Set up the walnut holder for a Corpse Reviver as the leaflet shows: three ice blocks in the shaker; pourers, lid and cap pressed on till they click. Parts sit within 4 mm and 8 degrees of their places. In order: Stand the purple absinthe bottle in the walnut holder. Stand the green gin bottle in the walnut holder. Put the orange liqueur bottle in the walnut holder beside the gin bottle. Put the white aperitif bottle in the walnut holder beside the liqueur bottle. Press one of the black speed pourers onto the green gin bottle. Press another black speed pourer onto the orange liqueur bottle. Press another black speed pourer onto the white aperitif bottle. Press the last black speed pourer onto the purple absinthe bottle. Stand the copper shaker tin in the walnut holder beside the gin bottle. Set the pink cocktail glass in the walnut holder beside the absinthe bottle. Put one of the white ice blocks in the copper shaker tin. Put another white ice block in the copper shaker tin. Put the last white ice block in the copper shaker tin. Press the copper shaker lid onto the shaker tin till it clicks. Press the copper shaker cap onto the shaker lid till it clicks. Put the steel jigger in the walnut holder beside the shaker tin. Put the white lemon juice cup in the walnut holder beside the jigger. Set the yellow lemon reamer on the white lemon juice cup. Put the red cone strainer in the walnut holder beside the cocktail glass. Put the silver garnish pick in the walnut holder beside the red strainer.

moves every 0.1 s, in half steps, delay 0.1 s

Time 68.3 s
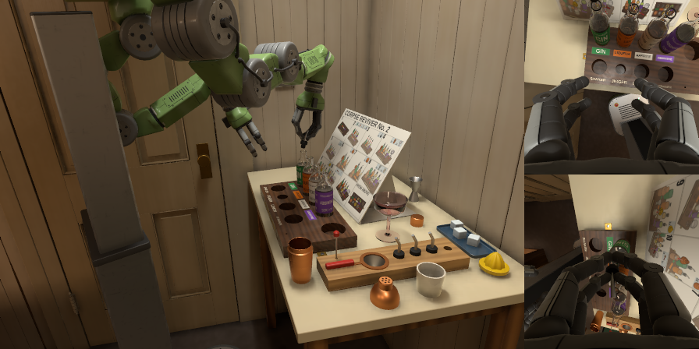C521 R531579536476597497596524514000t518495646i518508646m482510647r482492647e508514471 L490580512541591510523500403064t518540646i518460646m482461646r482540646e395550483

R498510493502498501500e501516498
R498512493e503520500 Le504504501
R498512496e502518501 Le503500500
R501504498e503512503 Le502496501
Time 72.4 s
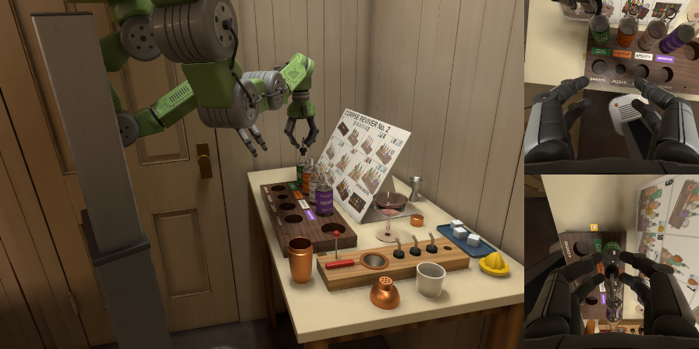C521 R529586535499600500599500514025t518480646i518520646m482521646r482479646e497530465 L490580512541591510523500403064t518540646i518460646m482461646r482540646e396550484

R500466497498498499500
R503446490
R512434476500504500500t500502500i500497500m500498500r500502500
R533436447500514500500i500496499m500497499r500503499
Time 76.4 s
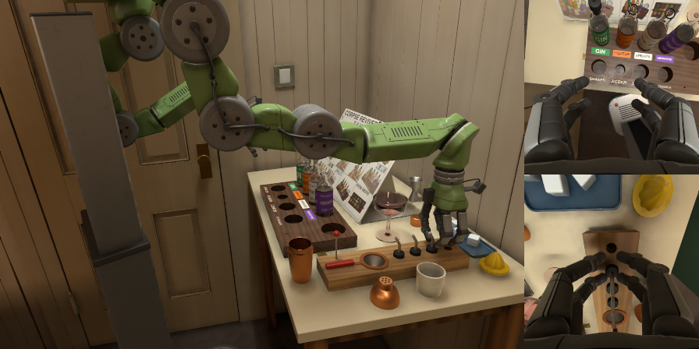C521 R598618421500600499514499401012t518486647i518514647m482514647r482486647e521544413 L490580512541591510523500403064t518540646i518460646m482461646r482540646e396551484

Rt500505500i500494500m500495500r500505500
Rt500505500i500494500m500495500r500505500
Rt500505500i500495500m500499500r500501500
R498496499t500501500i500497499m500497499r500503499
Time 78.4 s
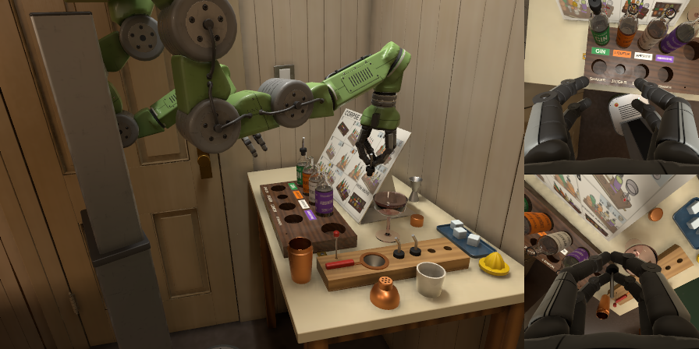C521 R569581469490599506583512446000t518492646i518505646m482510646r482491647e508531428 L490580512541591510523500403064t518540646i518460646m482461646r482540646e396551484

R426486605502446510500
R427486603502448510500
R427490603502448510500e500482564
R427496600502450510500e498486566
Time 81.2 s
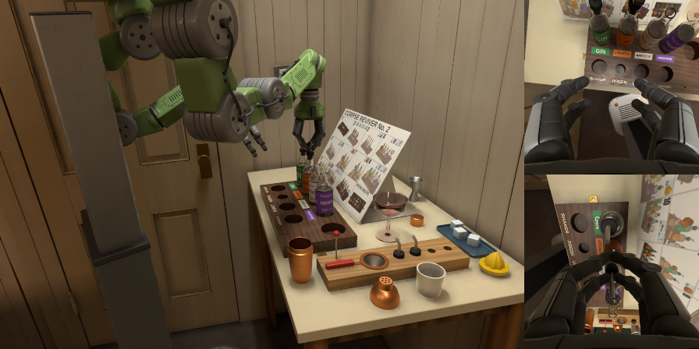C521 R532584517499600501599501515000t518492646i518505646m482510646r482491647e495534450 L490580512541591510523500403064t518540646i518460646m482461646r482540646e396550483

hold
hold
hold
hold
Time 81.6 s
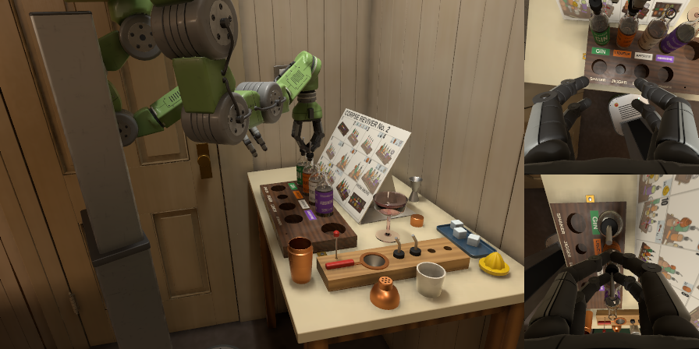C521 R532585517500600501599500515000t518492646i518505646m482510646r482491647e495535450 L490580512541591510523500403064t518540646i518460646m482461646r482540646e396550484

R497498497
hold
hold
R498498499
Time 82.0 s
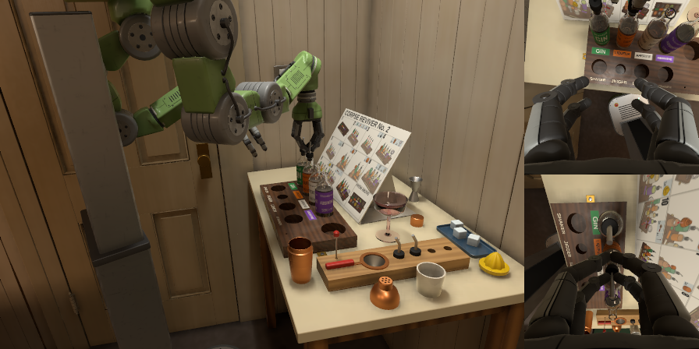C521 R532584517500600501599500515000t518492646i518505646m482510646r482491647e495535450 L490580512541591510523500403064t518540646i518460646m482461646r482540646e395550484

hold
hold
Ri500497499
hold
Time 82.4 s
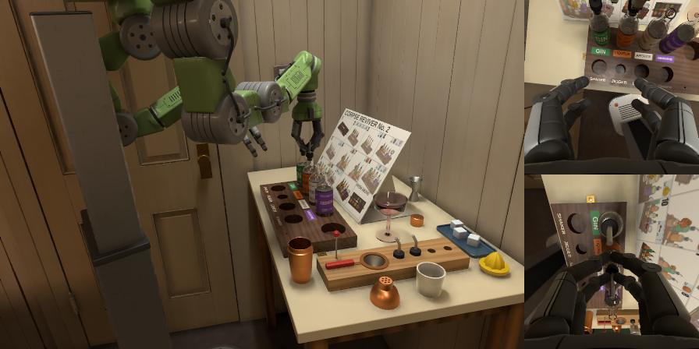C521 R532584517500600501599500515000t518492646i518505646m482510646r482491647e495534450 L490580512541591510523500403064t518540646i518460646m482461646r482540646e395550484

R497502497
R497510497
R500514497
R500514497
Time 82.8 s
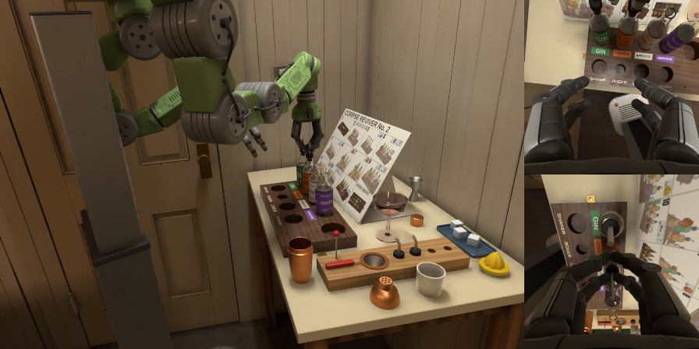C521 R532586517500600500599500515000t518492646i518506646m482510646r482491646e495535450 L490580512541591510523500403064t518540646i518460646m482461646r482540646e395550484

R498518499r500505498
R497522497
R498526496i500496498
R498532496
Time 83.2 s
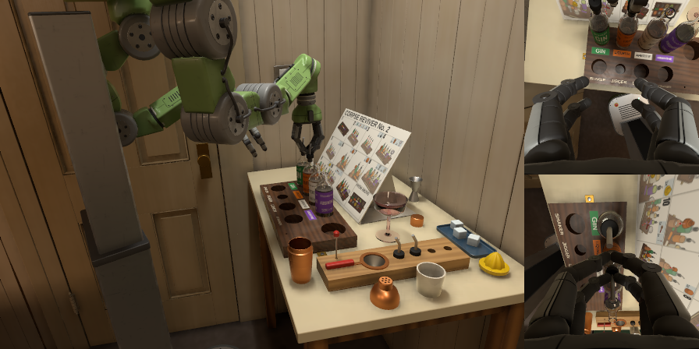C521 R532587517501600501599499515000t518492646i518506646m482510645r482492645e495536450 L489580512541591510523500403064t518540646i518460646m482461646r482540646e396550484

R497534497
R497534497
hold
hold
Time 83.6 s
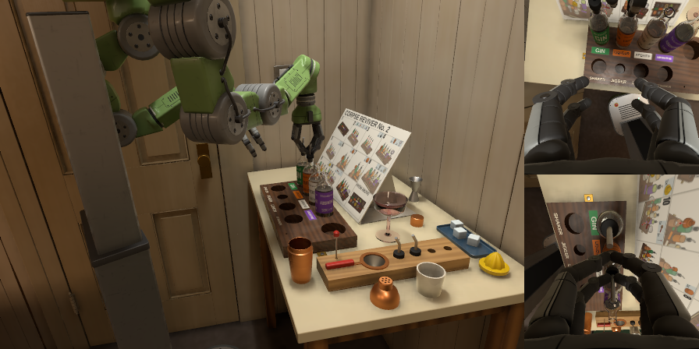C521 R532587517501600500599499515000t518492646i518505646m482510645r482492645e495536450 L489580512541591510523500403064t518540646i518460646m482461646r482540646e396550484

R497522497m500494500
R497512497
R498504496t500499500i500501500m500498501r500500501
R498496496502502504500t500491500i500510500m500506501r500493501
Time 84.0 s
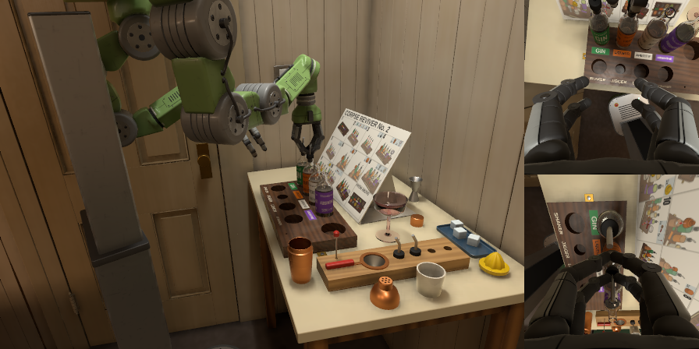C521 R532587517501600500599499515000t518492646i518505646m482510646r482492645e495535450 L490580512541591510523500403064t518540646i518460646m482461646r482540646e396550484

R497496497t500487501i500515501m500511501r500488501
R497498497503502500500m500511501r500488501
R497498497501502498500t500494500m500509500
R498494496i500504500m500504500r500496500
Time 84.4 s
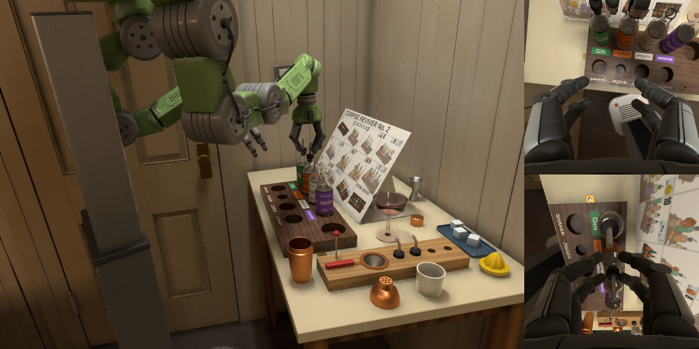C521 R532586517500600501599500513024t518480647i518519647m482520647r482480647e495535450 L490580512541591510523500403064t518540646i518460646m482461646r482540646e395550484

R500480497m500501500r500499500
R500464497500498497500
R501438496500496497500
R500418490500492500500t500502500i500497500m500497500r500503500e503462503
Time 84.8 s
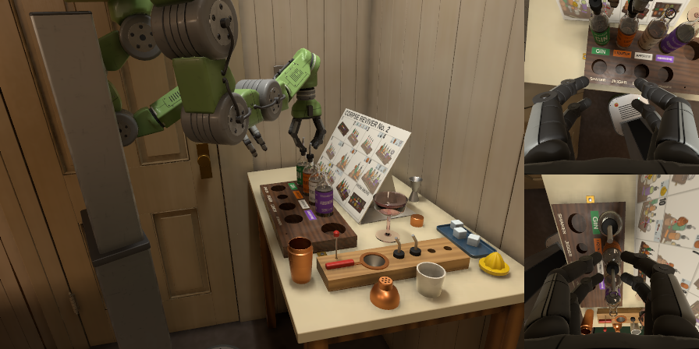C521 R532581517501600500599499514026t518479646i518521647m482522647r482479647e495533450 L490580512541591510523500403064t518540646i518460646m482461646r482540646e396550484

R505412478500482500500i500496499m500496499r500504499
R513424464500470500500t500505498i500491497m500491497r500509497
R537450451499460502500t500501500i500498500m500498500r500502500
R566476443499454502500t500503499i500495499m500495499r500505499
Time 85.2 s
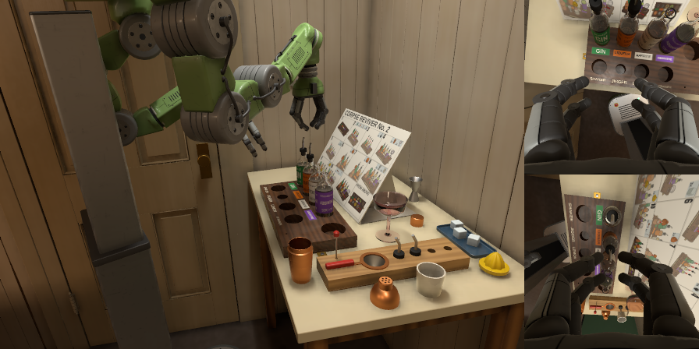C521 R536563510501600501594499534016t518483645i518515645m482515645r482485645e496524447 L490580512541591510523500403064t518540646i518460646m482461646r482540646e395550483

R596492444499446502500t500499502i500503502m500503502r500497502e547490489
R614500451499442502500t500499501m500502501e558482495 Le502506501
R613510452500442500500e558488495
R600520450500448500500i500502500r500498500e553502492 Le502504501
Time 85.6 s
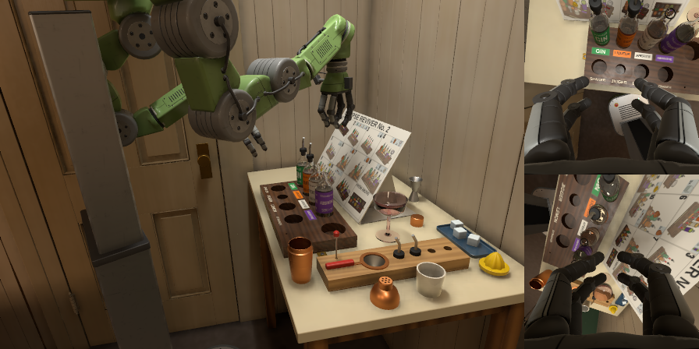C521 R555563501499600501576500565019t518482647i518517647m482517646r482483647e505522446 L490580512541591510523500403064t518540646i518460646m482461646r482540646e396550484

R572520455500466497500e537510489 Le500496500
R542516464500484497500e522514489 Le500494500
R516510480
hold
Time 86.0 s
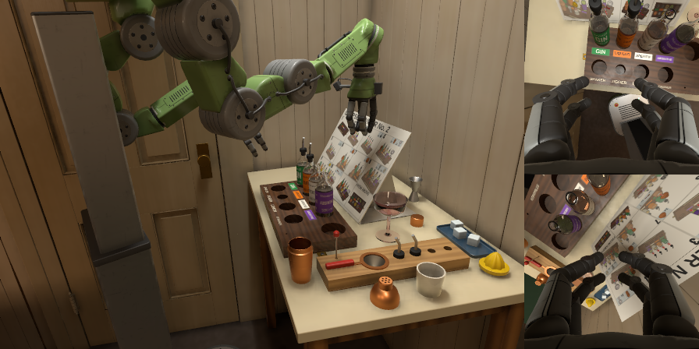C521 R570567492499600500560500580020t518482647i518518646m482518647r482482646e513523443 L490580512541591510523500403064t518540646i518460646m482461646r482540646e395550483

hold
hold
hold
hold
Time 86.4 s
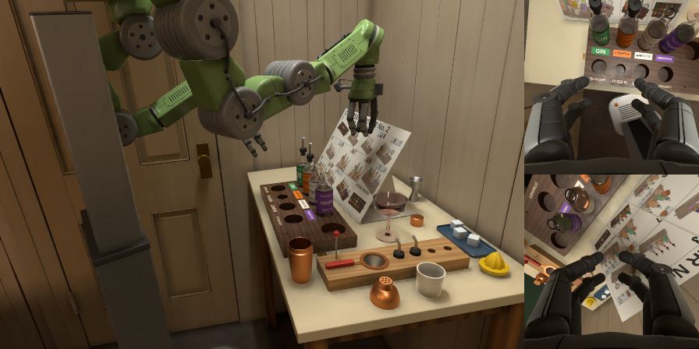C521 R570567493499600500560500580020t518482647i518518646m482518647r482482646e513524443 L490580512541591510523500403064t518540646i518460646m482461646r482540646e395550483

B496501500
B484505499
B469509499
B458512498
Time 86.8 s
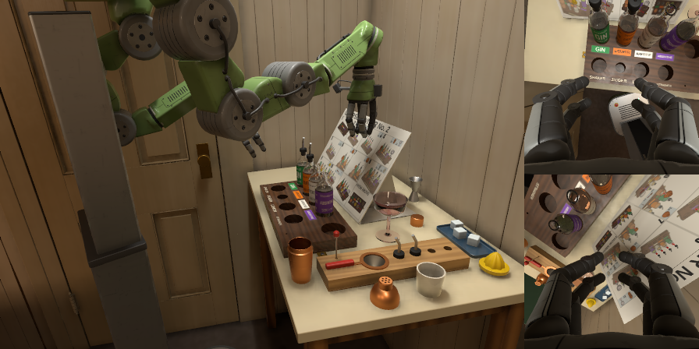C521 R566568491499600500560501580020t518482647i518518646m482518647r482482646e507524441 L486580511540591509523500403064t518540646i518460646m482461646r482540646e389550482

B457512498
B464511499
R502500501 B479507500
hold
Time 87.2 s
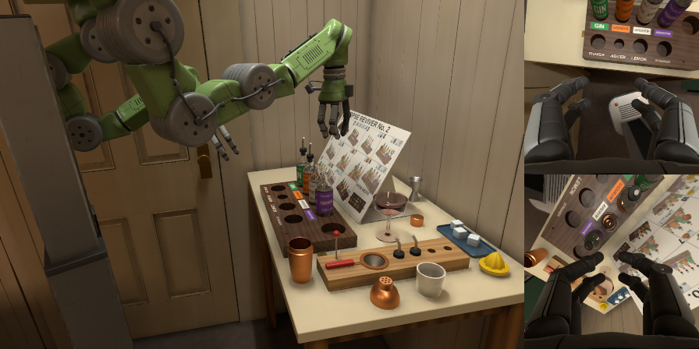C521 R544565485501600501560499580020t518482647i518518646m482518647r482482646e492524437 L465579505542590510522500403064t518540646i518460646m482461646r482540646e374550478

hold
hold
hold
hold
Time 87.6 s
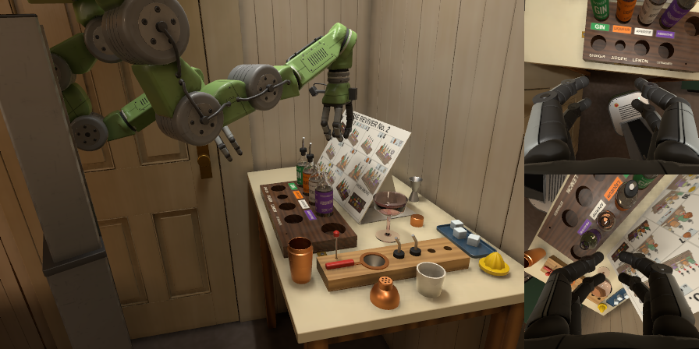C521 R551569487498600500561501580020t518482647i518518646m482518647r482482646e492524438 L472581507540591509522500403064t518540646i518460646m482461646r482540646e375550478

hold
hold
hold
hold
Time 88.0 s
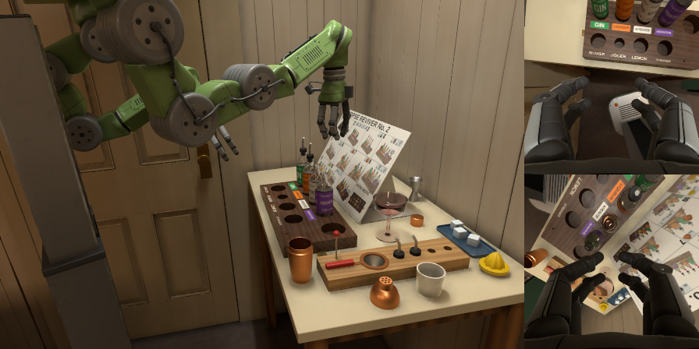C521 R547566486500600500561500580020t518482647i518518646m482518647r482482646e492524437 L467579506541590510522500403064t518540646i518460646m482461646r482540646e374550478

hold
R513508484 L504500498
R516514464500496500500
R528522440501486498500
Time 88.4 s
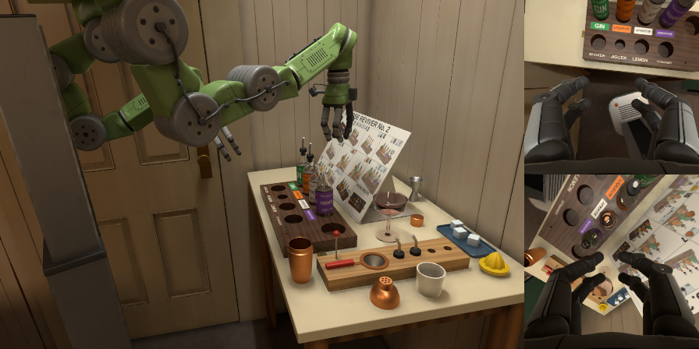C521 R551569483499600500560500580020t518482647i518518646m482518647r482482646e493525436 L469580507541591509522500403064t518540646i518460646m482461646r482540646e374550478

R541534420501476498500 L493498497
R553544406500468500500
R558550403500464500500
R561552403500460500500
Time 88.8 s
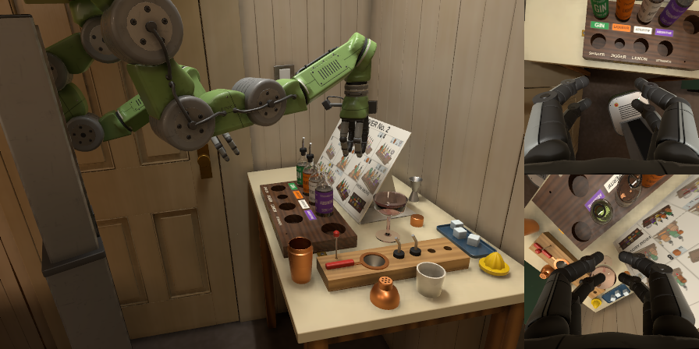C521 R560576467499600501544500590020t518482647i518518646m482518647r482482646e495531430 L468580506541591509522500403064t518540646i518460646m482461646r482540646e374550478

R558552403498460499500e527544463 Le500500503
R554552402498460499500e527544463 Le500500500
R552552401500460497500
R552554401500460497500
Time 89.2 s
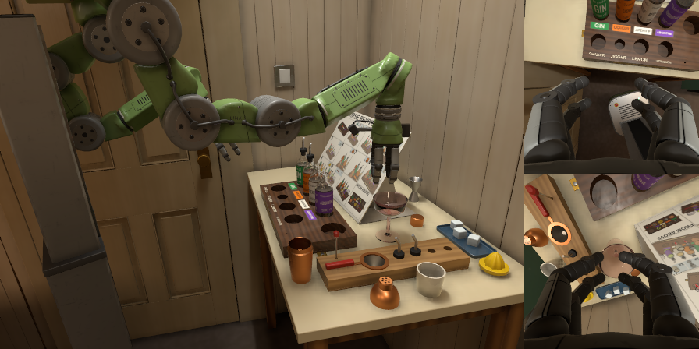C521 R573588446499600500516500599020t518482647i518518646m482518647r482482646e501539421 L469580506541591509522500403064t518540646i518460646m482461646r482540646e374550478

R551556405500462497500
R549558411498468499500
R544556423498476499500
R534544442500486497500
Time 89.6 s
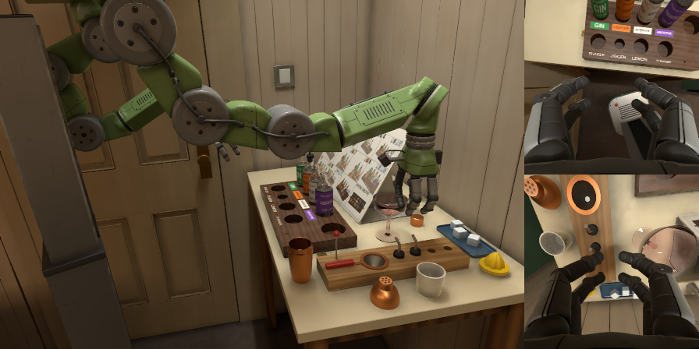C521 R585602425498600500489500599020t518482647i518518646m482518647r482482646e510544412 L469580506541591510522500403064t518540646i518460646m482461646r482540646e374550478

R520530462500494497500
R507514482
hold
hold
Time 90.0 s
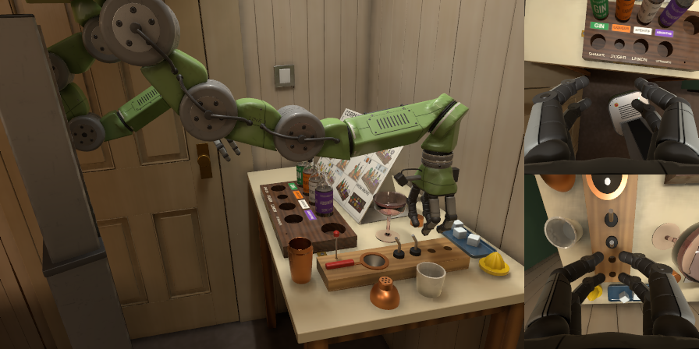C521 R588607419499600500486500599020t518482647i518518646m482518647r482482646e512544409 L469580506541591510522500403064t518540646i518460646m482461646r482540646e374550478

hold
hold
hold
R497498503
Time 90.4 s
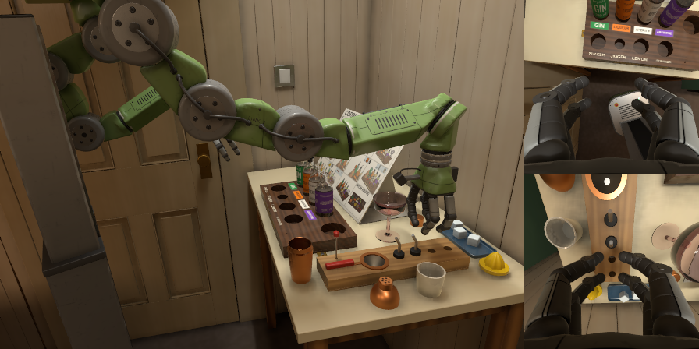C521 R588607419499600500486500599020t518482647i518518646m482518647r482482646e512544409 L469580506541591510522500403064t518540646i518460646m482461646r482540646e374550478

R497498503
hold
hold
R493500499
R490504497500500497500
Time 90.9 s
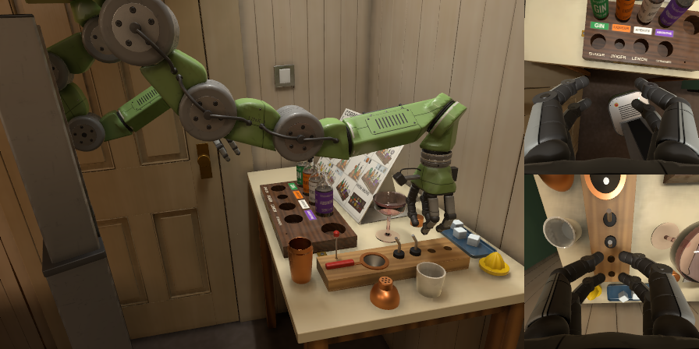C521 R588607420499600500486500599020t518482647i518518646m482518647r482482646e512544410 L469580506541591510522500403064t518540646i518460646m482461646r482540646e374550478

R490510497
R491518498
R496528499
R497534500
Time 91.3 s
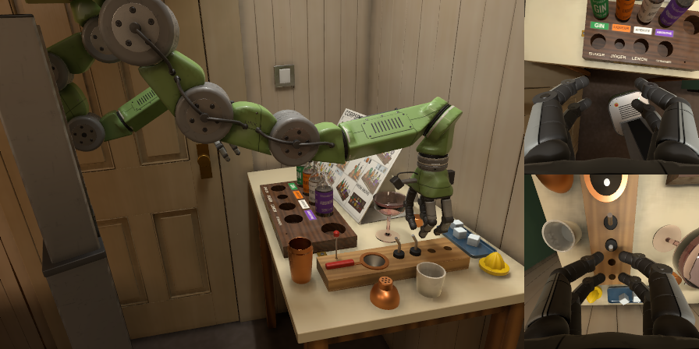C521 R587610419500600500486500599020t518482647i518518646m482518647r482482646e510546409 L469580506541591510522500403064t518540646i518460646m482461646r482540646e374550478

R499534502
R497532500t500503500i500498500m500497500r500502500
R497522500t500505500i500495500m500495500r500505500
R497512500t500505500
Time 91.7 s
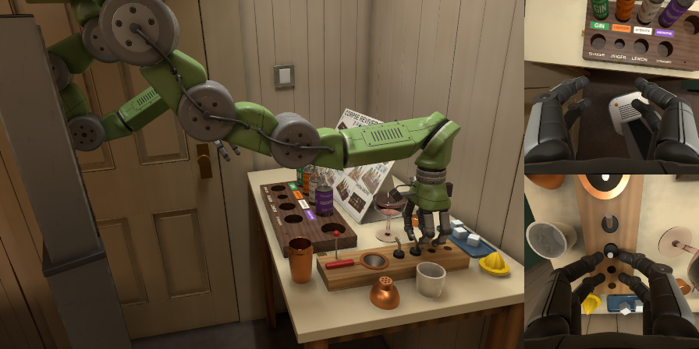C521 R587618419500600500486500599018t518483647i518517646m482517647r482483646e510547409 L469580506541591510522500403064t518540646i518460646m482461646r482540646e374550478

Rt500505500i500495500m500495500r500505500
Rt500505500i500495500m500495500r500505500
Rt500505500i500495500m500495500r500505500
Rt500505500i500495500m500495500r500505500
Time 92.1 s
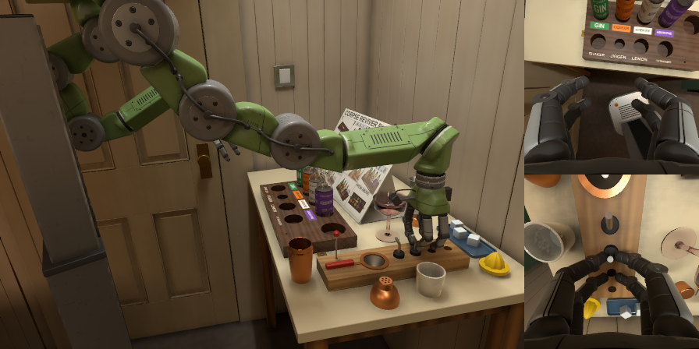C521 R587619419500600500486500599008t518489647i518512647m482512647r482488647e510548409 L469580506541591510522500403064t518540646i518460646m482461646r482540646e374550478

Rt500501500i500499500m500495500r500505500
Rm500495500r500505500
Rt500504498i500495498m500497498r500503498
Rt500508497i500490496m500493496r500507496
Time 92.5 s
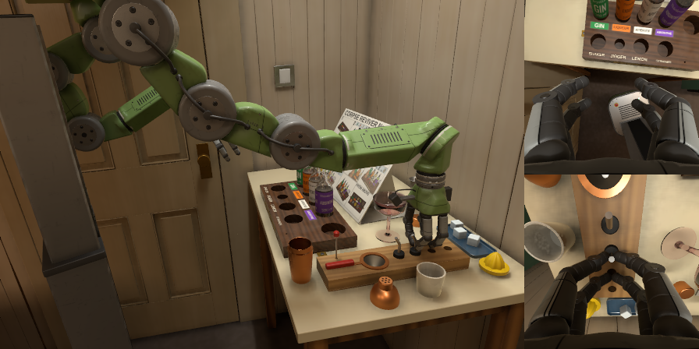C521 R587619419500600500486500599005t518490647i518511647m482507647r482493647e510548409 L469580506541591510522500403064t518540646i518460646m482461646r482540646e374550478

Rt500508497m500493496r500507496
R498496499i500490496
R498484499
R497468500
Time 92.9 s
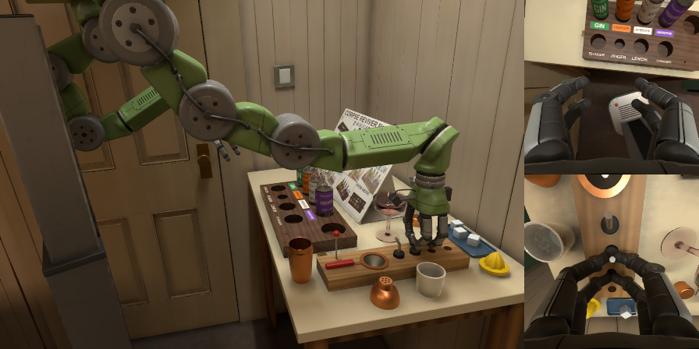C521 R587618419500600500486500599002t518492647i518510647m482506646r482494646e510547409 L469580506541591510522500403064t518540646i518460646m482461646r482540646e374550478

R493446505500496500500
R490426512500490500500
R475410534497476500500
R461404558493460499500
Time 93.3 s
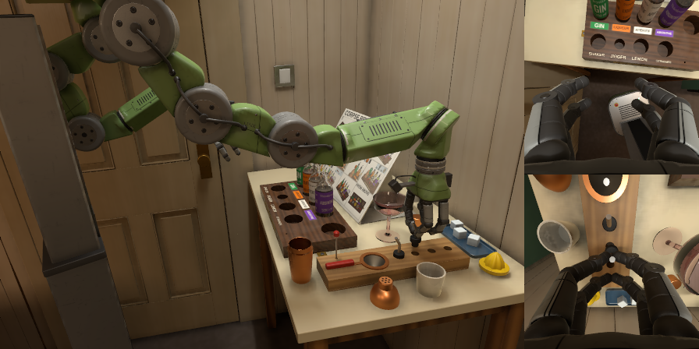C521 R586606421501600500481500598002t518492647i518510647m482506646r482494646e508546411 L469580506541591510522500403064t518540646i518460646m482461646r482540646e374550478

R446414580491446498500
R436428595490438497500
R431446604490434497500e456506544
R429458607491434495500e458510546
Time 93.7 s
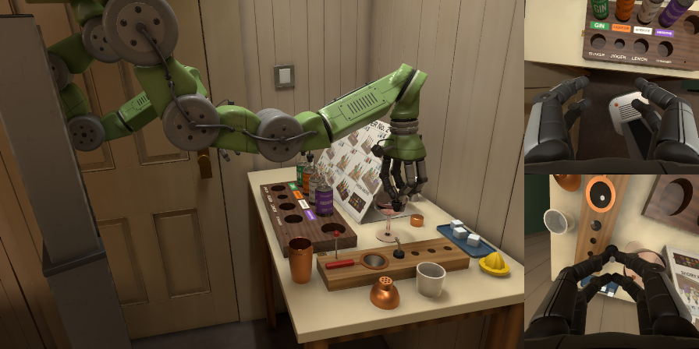C521 R576590436504600495449507586002t518492647i518510647m482506646r482494646e501546417 L469580506541591510522500403064t518540646i518460646m482461646r482540646e374550478

R426466607494434495500e455510543
R425468609494434495500
R423472608495436493500
R423474608496436492500
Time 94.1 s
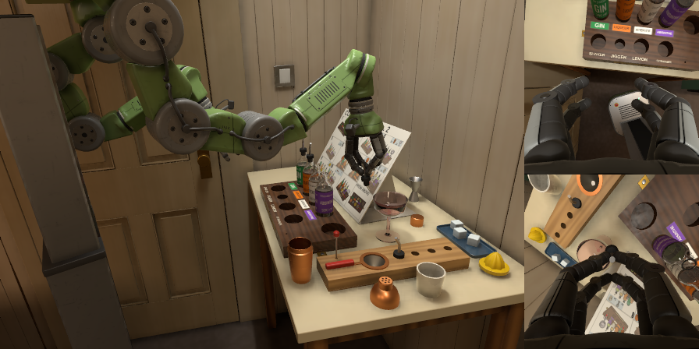C521 R559582461514599493413515546002t518492647i518510647m482506646r482494646e489548428 L469580506541591510522500403064t518540646i518460646m482461646r482540646e374550478

R423478605496436492500
R421482604499436492500
R424494598501444493500
R430504590501458496500
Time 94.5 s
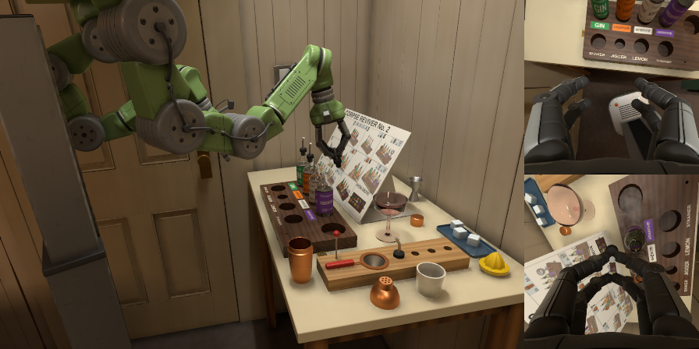C521 R545578481522598498403522507002t518492647i518510647m482506646r482494646e482550433 L469580506541591510522500403064t518540646i518460646m482461646r482540646e374550478

R448508568500476497500
R465508544501490498500
R482506522
hold
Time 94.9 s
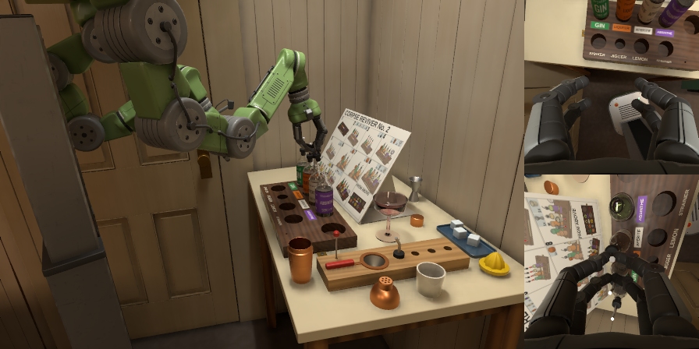C521 R533579498525597503404525486002t518492647i518510647m482506646r482494646e477551439 L469580507541591509522500403064t518540646i518460646m482461646r482540646e374550478

hold
hold
hold
R500498497500498500500
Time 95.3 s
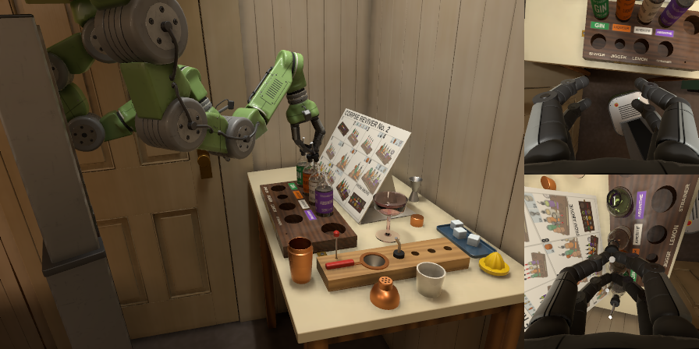C521 R533580498524597503404525487002t518492647i518510647m482506646r482494646e477551439 L469580506541591509522500403064t518540646i518460646m482461646r482540646e374550478

R498498496
R498498496500500500500
hold
hold
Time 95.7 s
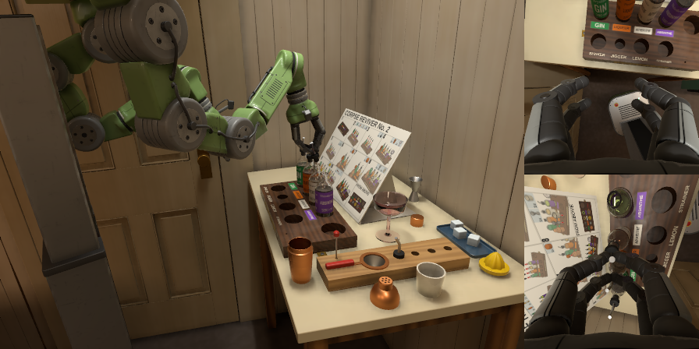C521 R533579498524597503404524486002t518492647i518510647m482506646r482494646e477551439 L469580506541591509522500403064t518540646i518460646m482461646r482540646e374550478

R503506497
R504512498502500501500
R503514497
R500512497
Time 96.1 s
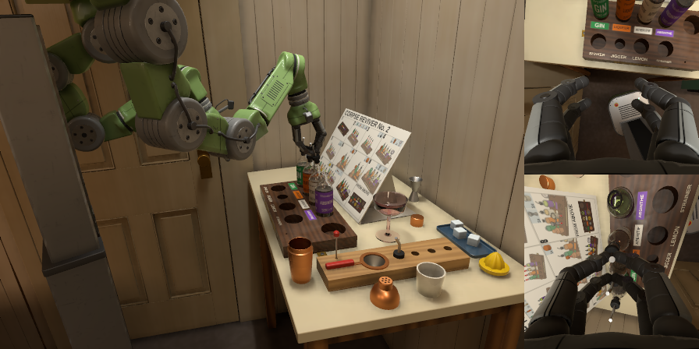C521 R534581498524597504404524486002t518492647i518510647m482506646r482494646e477552439 L469580506541591509522500403064t518540646i518460646m482461646r482540646e374550478

R495506496
R491500498
R494500498501500506500
R498500499498500512500
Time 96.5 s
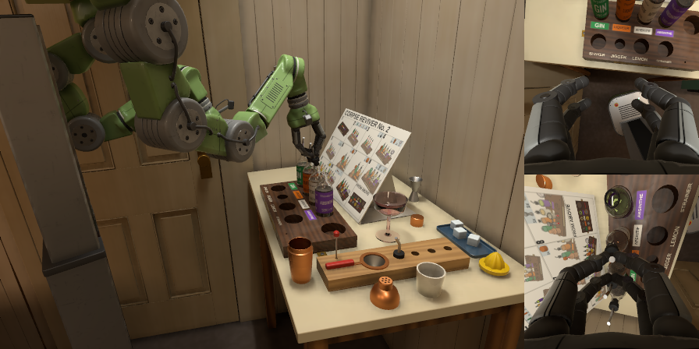C521 R533583498523597504404523486002t518492647i518510647m482506646r482494646e476553438 L469580506541591509522500403064t518540646i518460646m482461646r482540646e374550478

R506500499498500519500
R510502500497500523500
R513502500497500526500
R513504500497500526500
